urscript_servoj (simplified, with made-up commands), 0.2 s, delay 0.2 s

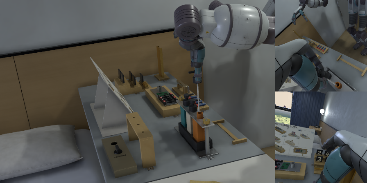R joints 22 38 -19 131 24 -60 47, 612 -135 274, 37 40 -84, 92 0 40, 119, tips 21 -14 152, 30 130 154, 6 130 154. L joints 66 59 -36 61 101 -110 -96, 638 593 306, 0 -1 -100, 14 99 -1, 14, tips 22 -34 153, 23 -80 155, 9 -55 79. Torso joints 557. Camera 758 1831 737, 8 -93 -36, -99 -5 -10
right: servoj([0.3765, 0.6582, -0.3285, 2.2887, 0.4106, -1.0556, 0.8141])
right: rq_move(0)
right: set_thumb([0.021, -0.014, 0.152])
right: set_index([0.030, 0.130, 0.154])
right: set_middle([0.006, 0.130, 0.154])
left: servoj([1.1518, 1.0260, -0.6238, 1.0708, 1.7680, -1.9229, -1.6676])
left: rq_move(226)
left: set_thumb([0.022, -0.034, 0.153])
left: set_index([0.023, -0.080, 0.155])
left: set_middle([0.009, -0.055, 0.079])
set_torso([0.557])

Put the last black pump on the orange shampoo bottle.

right: servoj([0.3805, 0.6582, -0.3275, 2.2913, 0.4110, -1.0586, 0.8146])
right: set_middle([0.006, 0.130, 0.155])
left: servoj([1.1059, 1.0254, -0.6331, 1.0680, 1.7743, -1.8791, -1.6997])
left: rq_move(255)
left: set_thumb([0.023, -0.046, 0.150])
left: set_index([0.025, -0.068, 0.152])
set_torso([0.556])
